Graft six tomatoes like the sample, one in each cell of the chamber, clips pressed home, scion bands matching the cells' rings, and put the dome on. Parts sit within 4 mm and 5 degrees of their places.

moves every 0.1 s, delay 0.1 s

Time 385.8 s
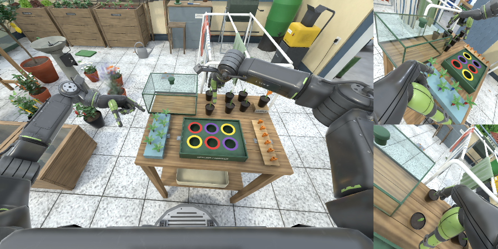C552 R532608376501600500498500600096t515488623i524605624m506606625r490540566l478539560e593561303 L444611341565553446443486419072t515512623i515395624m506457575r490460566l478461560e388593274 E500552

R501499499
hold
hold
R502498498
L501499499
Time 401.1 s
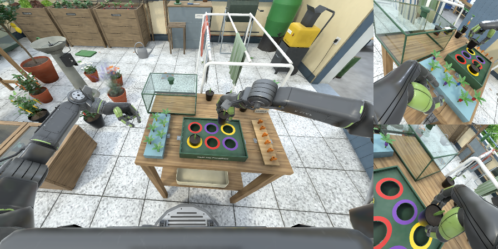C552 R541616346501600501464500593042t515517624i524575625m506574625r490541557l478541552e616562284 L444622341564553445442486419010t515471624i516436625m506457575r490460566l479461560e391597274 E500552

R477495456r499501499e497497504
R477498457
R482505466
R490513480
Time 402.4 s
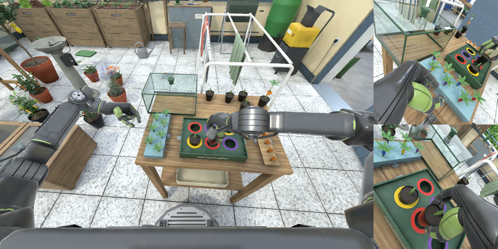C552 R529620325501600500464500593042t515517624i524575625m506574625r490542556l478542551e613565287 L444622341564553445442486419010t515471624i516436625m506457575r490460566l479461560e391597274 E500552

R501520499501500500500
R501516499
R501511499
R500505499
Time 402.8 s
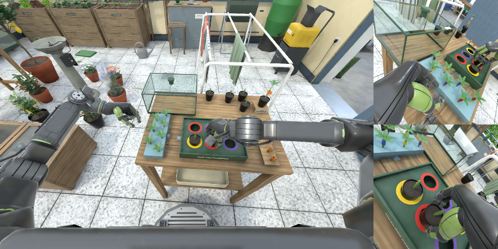C552 R530629325501600501464500593042t515517624i524575625m506574625r490542556l478542551e613570286 L444622341564553445442486419010t515471624i516436625m506457575r490460566l479461560e391597274 E500552

hold
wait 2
Rt500506500i500497500m500497500
Rt499500500i500499500m500499500
Rt500498500i500502500m500502500
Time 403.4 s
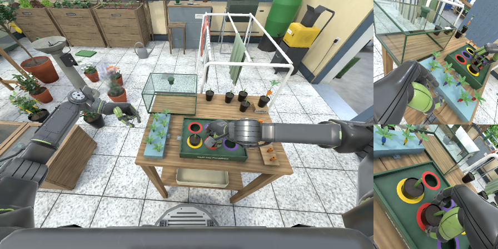C552 R530630325500600501464500593043t515517624i524575625m506574625r490542556l478542551e613571286 L444622341564553445442486419010t515471624i516436625m506457575r490460566l479461560e391597274 E500552

Rt500496500i500504500m500504500
Rt501493500i500509500m500510500r500499502l500499501
Rr501497503l500499504
R501499499t500497500m500505500r500499506l500499503
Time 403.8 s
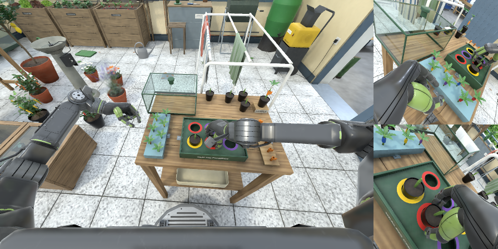C552 R530631325501600501464500593054t515511624i524581625m506581625r490542557l478541552e613571286 L444622341564553445442486419010t515471624i516436625m506457575r490460566l479461560e391597274 E500552

Rr500499504l501499505
R501493499r500500503l501499504
R500484499r500500502l500500503
R500477499r500500502l500500502
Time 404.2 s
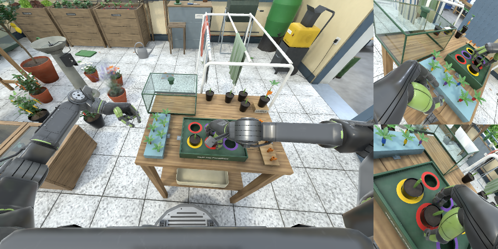C552 R530629325500600501464500593059t515510624i524584625m506584625r490540562l479540557e613570286 L444622341564553445442486419010t515471624i516436625m506457575r490460566l479461560e391597274 E500552

R500476499r500500502
R501482499r500500502
R501491499r500500502l501500501
Rr500500502
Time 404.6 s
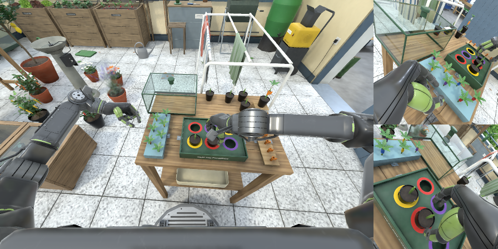C552 R530621325500600501464499593059t515510624i524584625m506584625r490540564l478540559e614566286 L444622341564553445442486419010t515471624i516436625m506457575r490460566l479461560e391597274 E500552

Rl500499501
hold
hold
R500487499
R500474499
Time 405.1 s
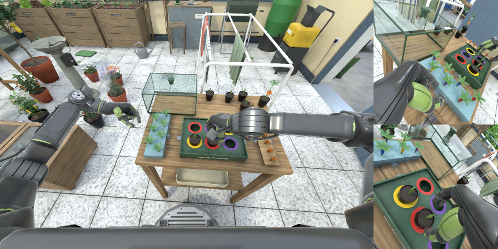C552 R530620325501600500464500593059t515510624i524584625m506584625r490540566l478539560e614566286 L444622341564553445442486419010t515471624i516436625m506457575r490460566l479461560e391597274 E500552

R500463499
R501458499e501475502
R500454499
R500454499
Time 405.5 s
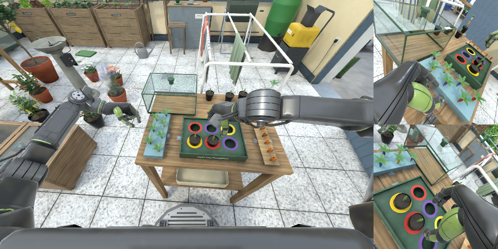C552 R530604325500600501464499593059t515510624i524584625m506584625r490540566l478539560e614558287 L444622341564553445442486419010t515471624i516436625m506457575r490460566l479461560e391597274 E500552

R500454499
R500454499
R500454499
R500454499
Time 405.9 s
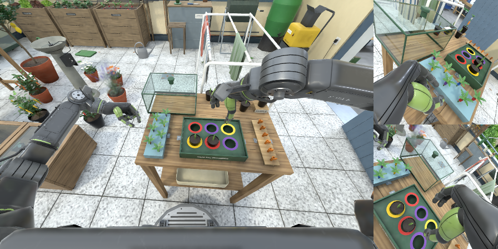C552 R529584325500600501465499594059t515510624i524584625m506584625r490540566l478539560e613548287 L444621341564553445442486419010t515471624i516436625m506457575r490460566l479461560e391597274 E500552

R501454499
R501456499
R500463499e493480500
R500472499
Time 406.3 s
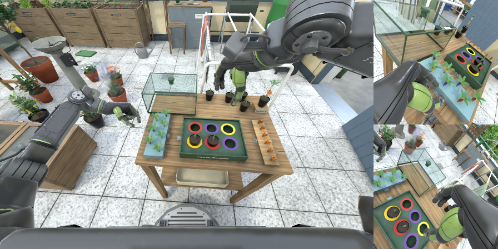C552 R529565325500600501465499594059t515510624i524584625m506584625r490540566l478539560e611539287 L444622341564553445442486419010t515471624i516436625m506457575r490460566l479461560e391597274 E500552

R501485499
hold
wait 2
R500499499
hold
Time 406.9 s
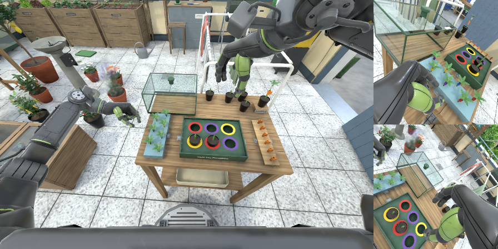C552 R529560325500600501465500594059t515510624i524584625m506584625r490540566l478539560e610535287 L444622341564553445442486419010t515471624i516436625m506457575r490460566l479461560e391597274 E500552

R500499499499501501500
R499499498497502503500
R497500498496504506500
R495500498494505509500
R494499498492507511500e502502499
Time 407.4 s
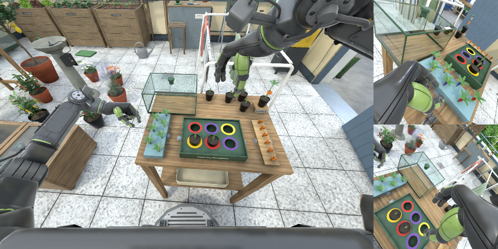C552 R528560325496600497468501595059t515510624i524584625m506584625r490540566l478539560e610536287 L444622341564553445442486419010t515471624i516436625m506457575r490460566l479461560e391597274 E500552

R492498498490509513500e502500498
R491497499488510515500e502501498
R490496499486512517500e502506500
R489494500484514519500e503505499
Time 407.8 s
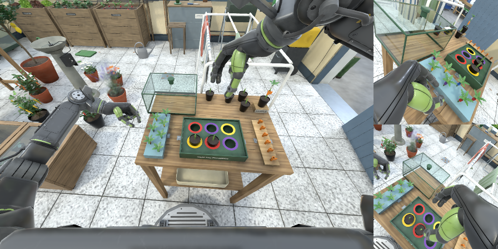C552 R524560324476596484478510597059t515510624i524584625m506584625r490540566l478539560e611536286 L444622341564553445442486419010t515471624i516436625m506457575r490460566l479461560e391597274 E500552

R488491501482516522500e504506498
R489488503480518523500e504506498
R489486506477520524500e503507499
R490482509474521526500e503507499
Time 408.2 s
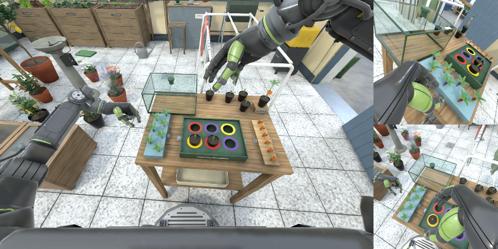C552 R517556325443577471495532595059t515510624i524584625m506584625r490540566l478539560e612539286 L444622341564553445442486419010t515471624i516436625m506457575r490460566l479461560e391597274 E500552

R492479512471523528500e504508498
R496476517469524529500e505508497
R500474522466525529500e505508497
R505472526464525530500e504509498
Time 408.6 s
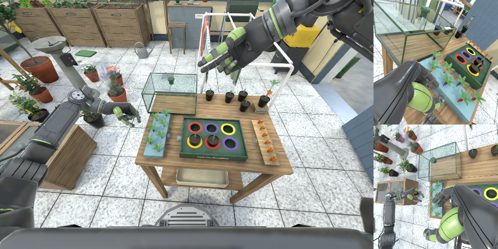C552 R512546331410534473503568573059t515510624i524584625m506584625r490540566l478539560e614542285 L444621341564553445442486419010t515471624i516436625m506457575r490460566l479461560e391597274 E500552

R510472531461526532500e505510497
R517472536458526534500e505508496
R524474540456525535500
R532477544455525536500
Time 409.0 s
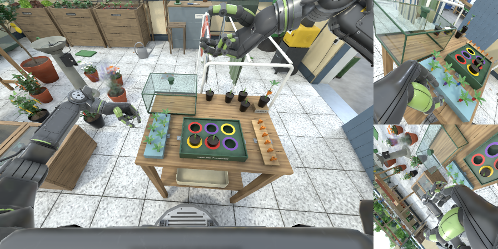C552 R516532346402480507483595526059t515510624i524584625m506584625r490540566l478539560e616545283 L444622341564553445443486419010t515471624i516436625m506457575r490460566l479461560e391597274 E500552

R539480546454524538500
R545484548453522542500
R550489551453522547500
R548493552458522549500
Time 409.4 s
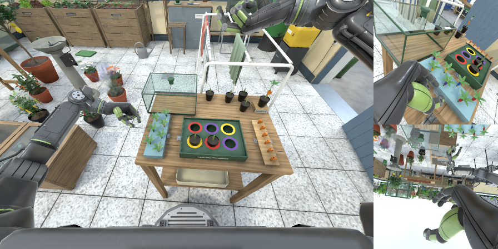C552 R533523368435456562432571480059t515510624i524584625m506584625r490540566l478539560e618549282 L444622341564553445442486419010t515471624i516436625m506457575r490460566l479461560e391597274 E500552

R535496546468520544500
R517500536480519534500
R503503528488518525500
R496507521492518519500
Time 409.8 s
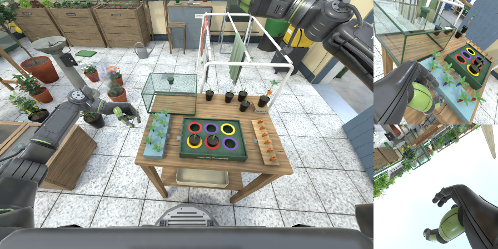C552 R551522390486469594401505487059t515510624i524584625m506584625r490540566l478539560e616553284 L444622341564553445443486419010t515471624i516436625m506457575r490460566l479461560e390597274 E500552

R495511517492518516500e486510516
R497515514490518515500
R500518512488518515500
R503518510486518515500e483510515
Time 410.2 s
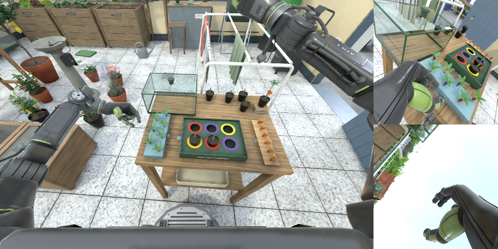C552 R551528399518483597403479514059t515510624i524584625m506584625r490540566l478539560e611556290 L444622341564553445442486419010t515471624i516436625m506457575r490460566l479461560e391597274 E500552

R505518508484517515500e482506516
R505519506481517515500e481502515 Le500499502
R504521502478516515500e480499515 Le500498502
R504521498475514515500e481495514
